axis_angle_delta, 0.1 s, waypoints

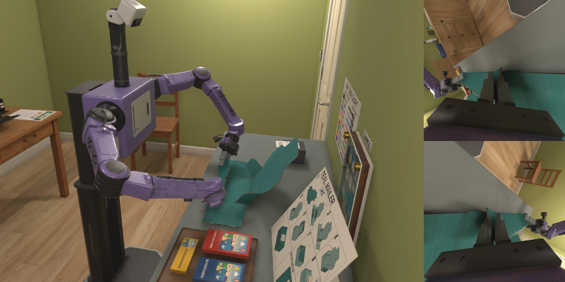R 458 -154 34, -19 74 -65, -52 48 70, 10. L 454 136 34, -18 -74 -64, 50 49 -71, 11. Base. Camera 694 -1317 795, -18 90 -40, 98 21 2

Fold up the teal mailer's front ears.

right position: 0.4 0.3 0.1; rotation: -0.33 0.74 -0.58 11.6; gripper: 0.9
left position: 0.5 -0.2 0.1; rotation: 0.30 0.76 0.58 11.5; gripper: 0.9
base: 0.0 0.0 0.0
